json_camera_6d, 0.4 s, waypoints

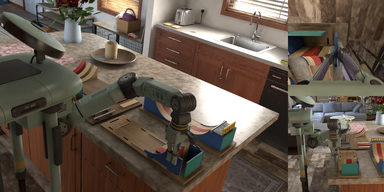R 114 241 1137, -10 88 47, -69 28 -67, 5. Base. Camera 837, 10 -88 -46
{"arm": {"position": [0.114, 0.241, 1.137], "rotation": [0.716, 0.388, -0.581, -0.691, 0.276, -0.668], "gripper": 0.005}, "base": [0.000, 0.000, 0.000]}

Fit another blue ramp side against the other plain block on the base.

{"arm": {"position": [0.113, 0.247, 1.141], "rotation": [0.716, 0.388, -0.581, -0.691, 0.276, -0.668], "gripper": 0.000}, "base": [0.000, 0.000, 0.000]}
